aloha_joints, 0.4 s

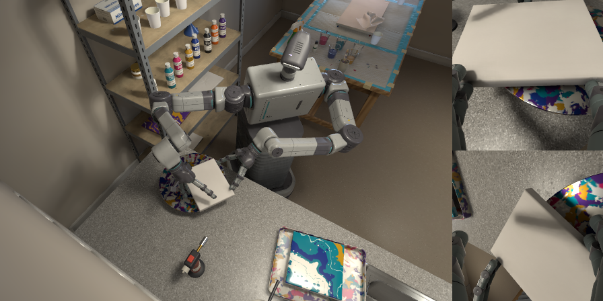R joints 91 99 -56 112 116 -82 145, 514 -512 1065, 37 38 -85, -52 -67 -52, 126, tips 0 -75 145, 12 74 147, -12 71 148. L joints 96 -8 -76 84 -115 50 -75, 429 -379 1029, 21 -80 -57, -98 -21 -7, 126, tips 0 74 146, 12 -74 147, -12 -70 148. Torso joints 173. Camera 1010 -521 2035, -57 14 -81, 24 97 0
[1.681, -0.147, -1.333, 1.470, -2.002, 0.877, -1.310, 1.00, 0.000, 0.074, 0.146, 0.012, -0.074, 0.147, -0.012, -0.070, 0.148, 1.586, 1.733, -0.973, 1.951, 2.031, -1.438, 2.534, 1.00, 0.000, -0.075, 0.145, 0.012, 0.074, 0.147, -0.012, 0.071, 0.148, 0.173]

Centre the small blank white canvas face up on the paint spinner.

[1.599, -0.276, -1.327, 1.260, -1.766, 0.816, -1.747, 1.00, 0.000, 0.075, 0.145, 0.012, -0.074, 0.147, -0.012, -0.071, 0.147, 1.634, 1.965, -1.071, 2.024, 2.041, -1.362, 2.592, 1.00, 0.000, -0.076, 0.145, 0.012, 0.074, 0.147, -0.012, 0.066, 0.149, 0.174]
